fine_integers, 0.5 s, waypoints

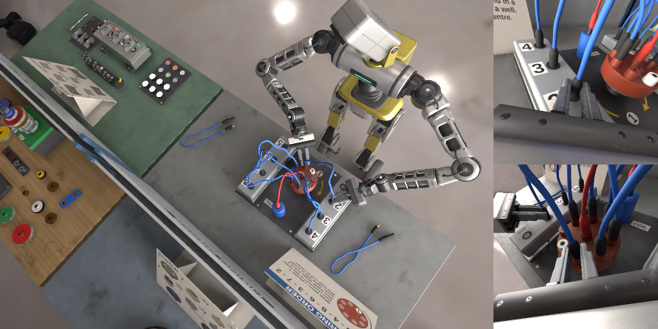R 450 -23 130, 57 65 -50, 76 -65 1, 16. L 501 167 92, 75 -57 -34, -61 -79 -1, 17. Base. Camera 878 301 1539, -17 -34 -92, -64 75 -16
44992,-2260,13025,-21968,-10124,-12684,1555,50101,16671,9185,21865,-7484,15427,1661,0,0,0

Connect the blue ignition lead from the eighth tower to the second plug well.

45037,-2234,13040,-22138,-10151,-12404,0,50076,16750,8916,22117,-7507,15041,47,-3,1,1
